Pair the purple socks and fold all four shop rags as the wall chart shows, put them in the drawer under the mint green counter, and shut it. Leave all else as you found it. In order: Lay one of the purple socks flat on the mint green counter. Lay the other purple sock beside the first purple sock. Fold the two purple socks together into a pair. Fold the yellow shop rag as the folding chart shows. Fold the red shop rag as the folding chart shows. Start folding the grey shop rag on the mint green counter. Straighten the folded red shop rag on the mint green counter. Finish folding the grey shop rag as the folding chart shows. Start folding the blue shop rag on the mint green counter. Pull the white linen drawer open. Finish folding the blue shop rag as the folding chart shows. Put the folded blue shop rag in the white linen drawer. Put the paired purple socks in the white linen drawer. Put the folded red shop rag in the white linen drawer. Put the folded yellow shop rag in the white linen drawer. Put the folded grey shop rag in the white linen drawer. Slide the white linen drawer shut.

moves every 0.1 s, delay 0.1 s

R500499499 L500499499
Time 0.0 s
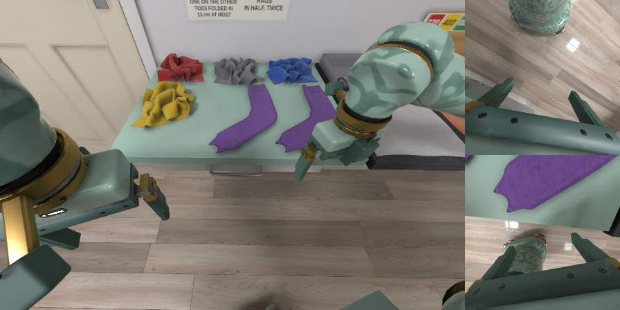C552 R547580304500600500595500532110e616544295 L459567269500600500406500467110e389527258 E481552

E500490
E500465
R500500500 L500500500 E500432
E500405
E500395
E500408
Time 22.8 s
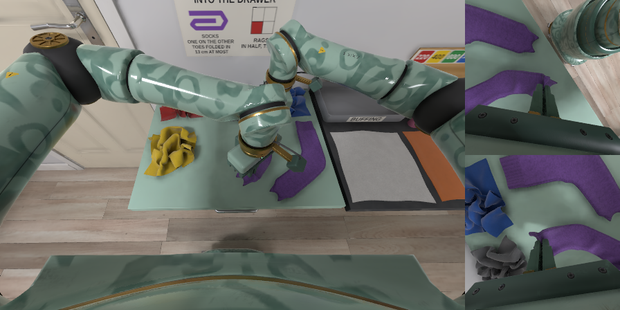C560 R528604341500600500508500400003e587553302 L510606297500600500425500434003e438542308 E500560

R533490495499502499500 L531489494500501500500
R535490495 L532490494500502500500
R535492495500501500500 L531492494
R534494495500501500500 L530495495500501499500
R533496495 L530497495500501499500
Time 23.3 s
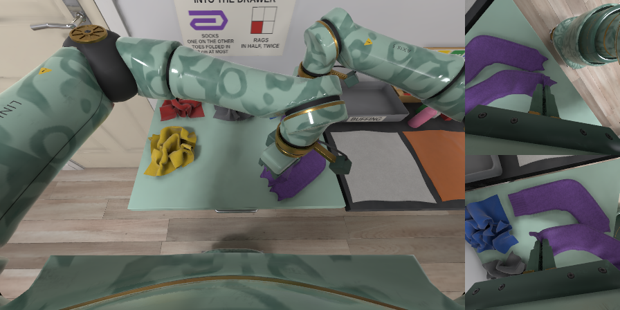C560 R545599338500600500506500400003e601549296 L526601295499600500423499436003e454539307 E500560

R531498495499501500500 L529498495
R531500495499502500500 L529499495500501500500
R531501495 L530500495500501499500
R532501495 L531501495501502499500e528508487
R533500494500501499500 L526501496e523525486
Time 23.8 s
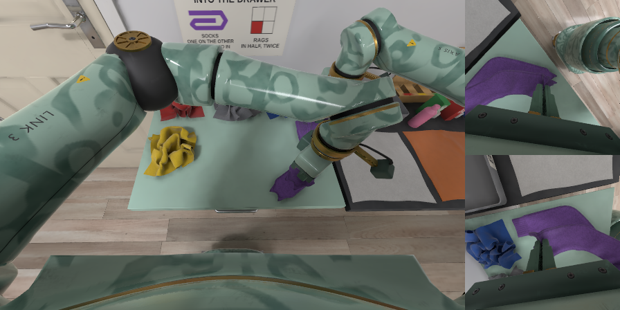C560 R561598336500600500504500400003e612547287 L542601293500600500422500437003e469538302 E500560

R531500494e516500482 L514500498e512526491
R519500497500501500500
R506500499
hold
hold
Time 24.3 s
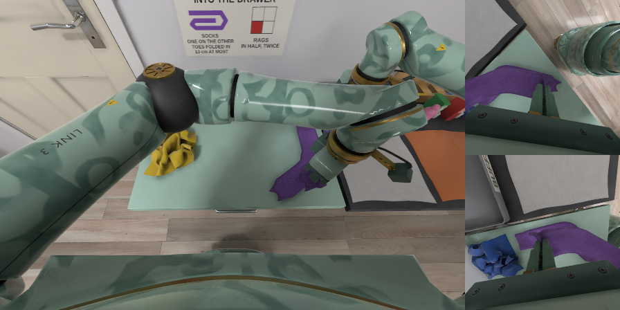C560 R572599335500600500503500400003e619546280 L547601292500600501422500438003e475546298 E500560

hold
L500500499499500500500
hold
hold
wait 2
R500501500500500498500 L501501500499500498500
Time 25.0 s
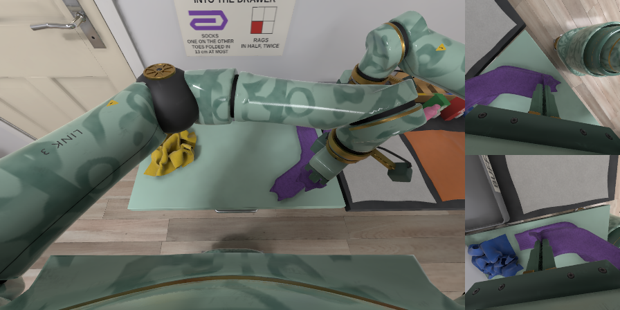C560 R572599335500600500503500400003e619546280 L547601292500600500422500438003e475546298 E500560

R501502500499501496500 L503502501498500496500
R502504501498501493500 L505504501496501494500
R503506502498501491500 L507506502494501492500
R504508502498500490500 L508509502492500489500
R505510502498500489500 L509510503492500488500
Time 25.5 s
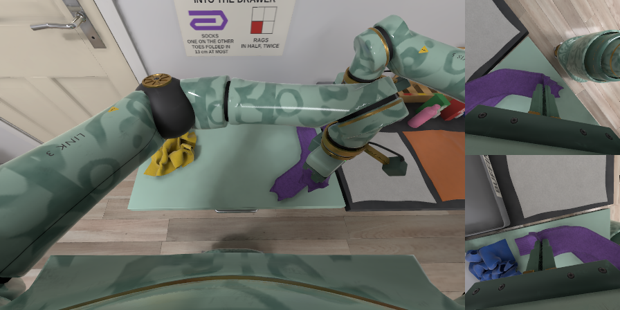C560 R573601335510599497502497400003e616546284 L550603293510599493421503438003e473550299 E500560

R504510503498501489500 L509510503492501489500
R503510503498501490500 L508511502493501490500
R502510503499500492500 L506511503495500492500
R501509502499500495500 L504510503497500494500
R500509502 L501509503
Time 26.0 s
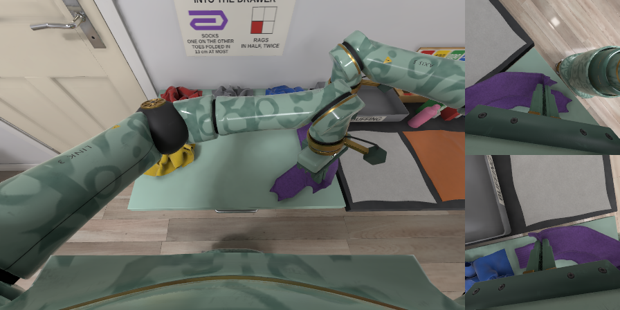C560 R574607337527596494501494400003e610545289 L554609294526595481422509438003e468561298 E500560

R497509502500500501500 L498509503500500500500
R494509503501500503500 L494509503500500502500
R492509503502500504500 L492509503501500503500
R491509504502500505500 L490509503502500504500
R490509503501500506500 L490509503502501504500
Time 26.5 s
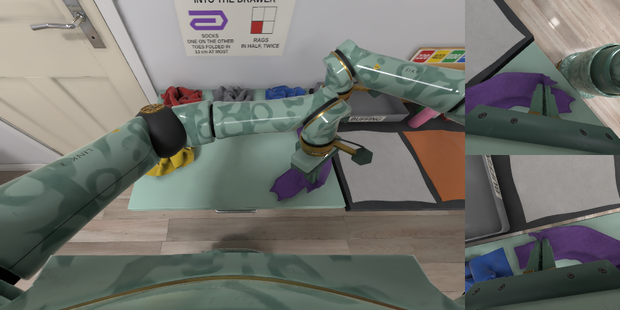C560 R572612339524597495501495400003e608548290 L551614296525595481422508438003e466563297 E500560

R490509503501500506500 L491509503501501504500
R491510503502500505500 L492510503501500504500
R493511502502500505500 L494510503502500504500e502503497
R495511501502500506500 L495511503502500504500
R495511501502500506500 L495512502502500505500
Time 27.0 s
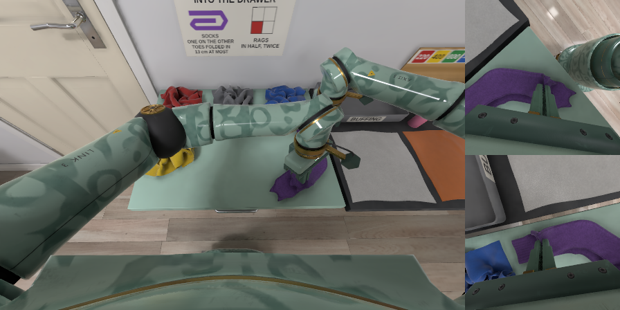C560 R568617341514599497501497400003e608553290 L547620298518597483421504439003e466564297 E500560

R495511502502500506500 L495512501502501505500
R496510501502500505500 L496509501502501504500
R498507501 L498506501502500503500
R499503500501500502500 L499503500
hold
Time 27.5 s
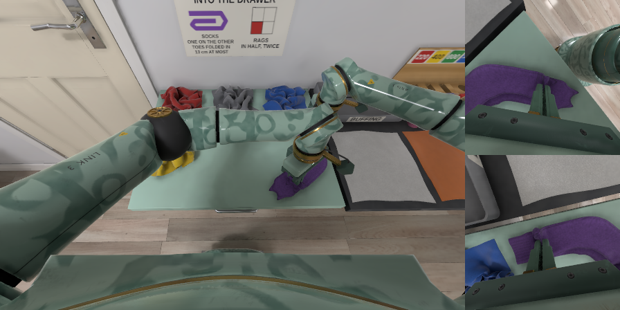C560 R566623342506600500501500400003e609558287 L545625299510598486421500439003e468564296 E500560

hold
L500500500
R500500499
R499502500 L500501500
R499503500500501501500 L499503499501500501500
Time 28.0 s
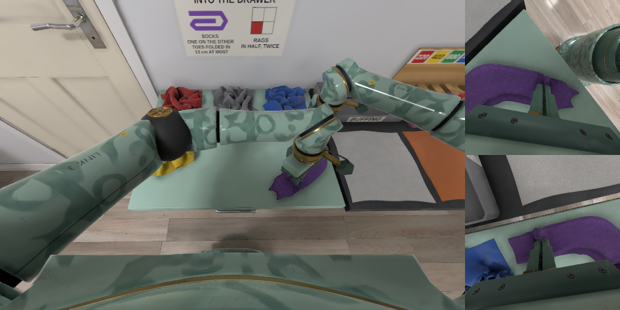C560 R566623342505600500502500400003e609558287 L545625299510598486421500439003e468564296 E500560

R499505500500501503500 L499505500502500501500
R499506500500500504500 L499506500502500501500
R499506500 L499506500502500501500
R499505500500500502500 L498505500
L498503500501500501500
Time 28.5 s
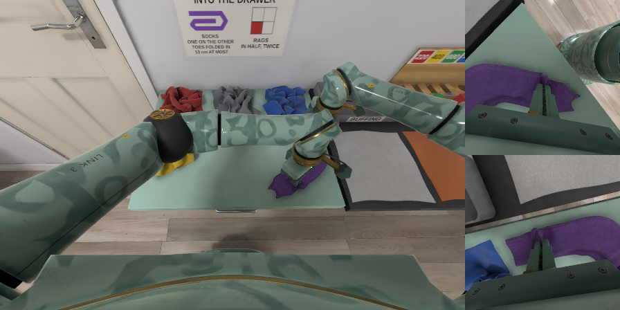C560 R565625342501600500501500400003e609560286 L545628299509599489421500439003e469565296 E500560

L499502501
hold
hold
R499503500500500500510 L499502500500500500510
R499503500500500500504 L499502500500500500504
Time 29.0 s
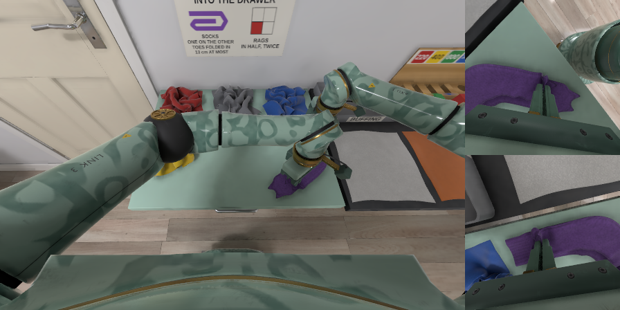C560 R565625342500600500501500400003e609560286 L545628299508599489421500439003e469564296 E500560

R499503500500500500497 L498502500500500500497
R500502501 L498502499
R500503502500500500509 L497502499500500501508
R500502503 L497502498
R500502503500500500507 L496501498500500500507
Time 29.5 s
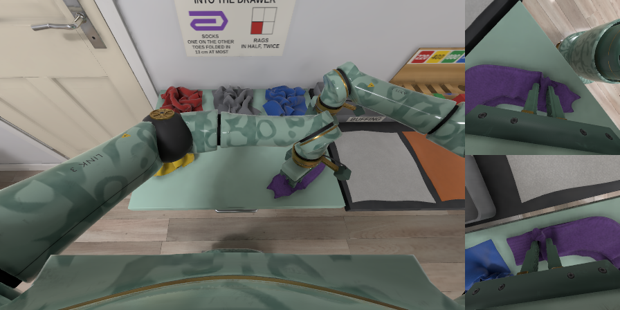C560 R565625343500600500501500400016e609560286 L544628299508599489420500439016e469565296 E500560

R500503504 L496501498
R500502504500500500507 L495502497499500500507
R500502505 L495502497
R500502505500500500506 L495501497500500501506
R500502505 L496501497
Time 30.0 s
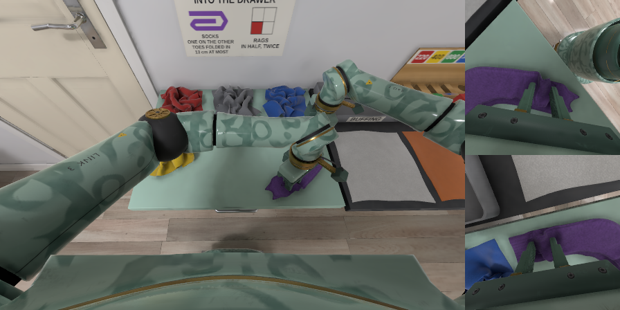C560 R565625345500600500501500400035e607560288 L542628297508599489420500439035e466565297 E500560

R500502504500500500506 L496501498500500500507
R500502503 L497501498
R500502503 L498501498
R500502502
R500501501 L499500500499499501497
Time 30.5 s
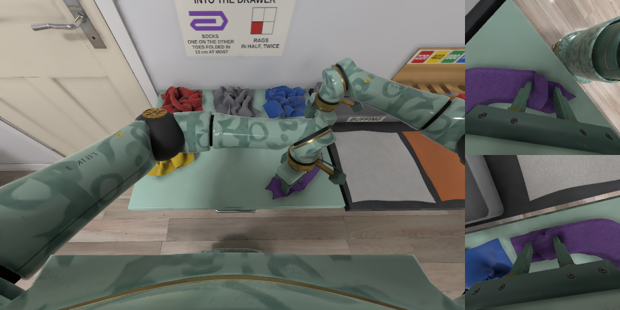C560 R565626347500600500501500400041e606560289 L541628296508599490420500440043e465565297 E500560

R500498500 L499497500499499501509
R500494501 L499493500500500500500
R500488501 L499488499
R500482500 L499483499
R500480499e503494500 L500480499
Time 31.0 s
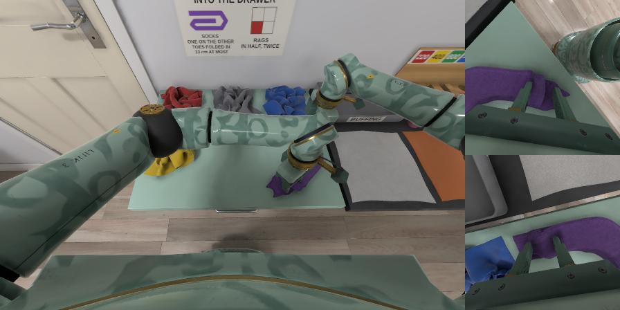C560 R565622347500600500501500400041e607559289 L541625296508599489421500439042e464564298 E500560

R500480500 L500480500
R500484500 L500485499
R500489500 L500489499
R500495499 L500494499
hold
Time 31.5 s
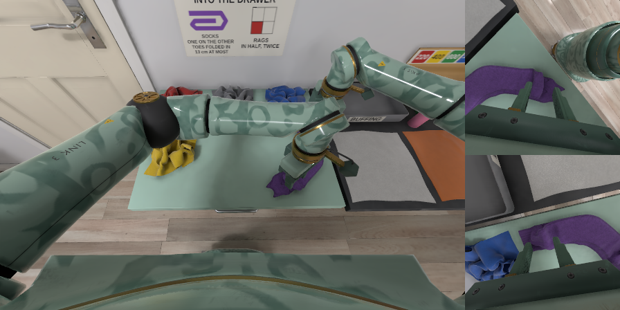C560 R565614347500600500501500400041e608555289 L541617296508599489421500439042e464559300 E500560

hold
R499499500
L500500500
L500503500
L501507501500500501500
L502511502501499501500e505508495
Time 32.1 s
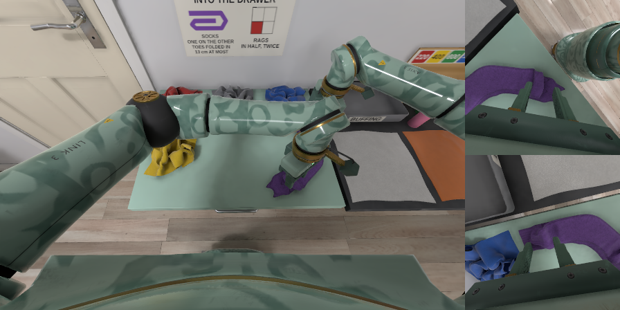C560 R565614347500600500501500400041e608555289 L541617296508599489421500439042e464559300 E500560

L502514503502499501500
L502516502502499501500
L502516503502498502503
L502513502
L502509501
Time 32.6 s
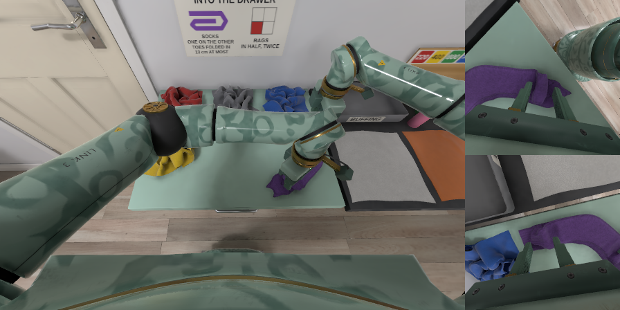C560 R565614347500600500501500400041e608555289 L542624298506599492422499438044e467563297 E500560

hold
L500501500
hold
L500500500501500500488
L500499499
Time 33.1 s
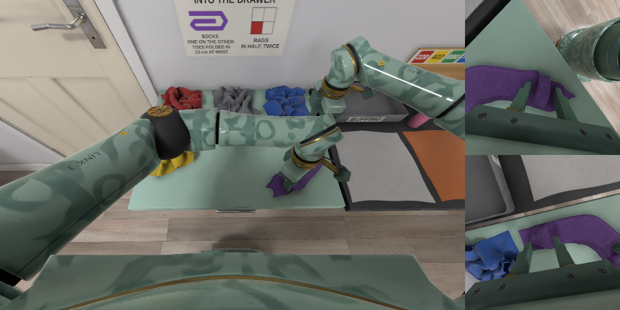C560 R565614347500600500501500400041e608555289 L542627298505600492422499437045e468564297 E500560

L500499499500500500500
hold
hold
hold
L500499500500500500490
